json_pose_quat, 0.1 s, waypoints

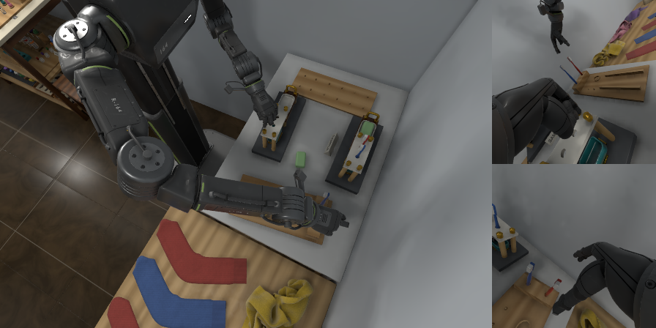R 671 -227 238, -4 22 -98, 99 15 0, 81, tips 12 -10 103, 20 90 104, 6 89 105, -8 34 55, -18 33 50. L 387 -8 172, 18 -18 -97, -85 47 -24, 0, tips 17 -37 68, 15 -40 104, 5 -37 62, -9 -34 56, -19 -32 50. Base. Camera 613 -443 978, -25 32 -92, 88 46 -8
{"right": {"position": [0.671, -0.227, 0.238], "rotation": [0.085, -0.649, -0.753, -0.070], "gripper": 0.081, "thumb": [0.012, -0.010, 0.103], "index": [0.020, 0.090, 0.104], "middle": [0.006, 0.089, 0.105], "ring": [-0.008, 0.034, 0.055], "little": [-0.018, 0.033, 0.050]}, "left": {"position": [0.387, -0.008, 0.172], "rotation": [0.033, -0.498, 0.858, -0.124], "gripper": 0.000, "thumb": [0.017, -0.037, 0.068], "index": [0.015, -0.040, 0.104], "middle": [0.005, -0.037, 0.062], "ring": [-0.009, -0.034, 0.056], "little": [-0.019, -0.032, 0.050]}, "base": [0.000, 0.000, 0.000]}

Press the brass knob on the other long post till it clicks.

{"right": {"position": [0.670, -0.227, 0.238], "rotation": [0.084, -0.648, -0.753, -0.070], "thumb": [0.012, -0.011, 0.103], "middle": [0.006, 0.090, 0.105], "ring": [-0.008, 0.034, 0.054]}, "left": {"position": [0.385, -0.008, 0.166], "rotation": [0.036, -0.496, 0.858, -0.130], "thumb": [0.017, -0.037, 0.067], "index": [0.014, -0.039, 0.105], "ring": [-0.009, -0.034, 0.055], "little": [-0.018, -0.032, 0.050]}, "base": [0.000, 0.000, 0.001]}
